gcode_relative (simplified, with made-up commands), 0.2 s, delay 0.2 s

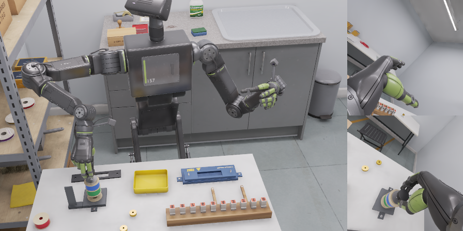R 467 -343 1000, 0 0 -100, 97 -25 0, 26, tips 15 26 124, 24 67 126, 6 67 125, -10 43 56, -22 41 51. L 432 292 1227, 24 -97 9, -92 -26 -29, 96, tips 15 12 123, 21 -106 124, 4 -106 125, -13 -107 122, -28 -104 102. Base. Camera 1606 -220 2023, -80 14 -58, 19 98 -3

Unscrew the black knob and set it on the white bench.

T1 G91 G1 X-11.1 Y31.2 Z-15.3 A-0.1 B0.1 C-4.9 S11.8
T1 M100 (thumb) -0.6 -5.5 2.5
T1 M100 (index) 0.6 3.0 1.0
T1 M100 (middle) 0.6 2.7 1.0
T2 G91 G1 X0.4 Y0.3 Z-0.2
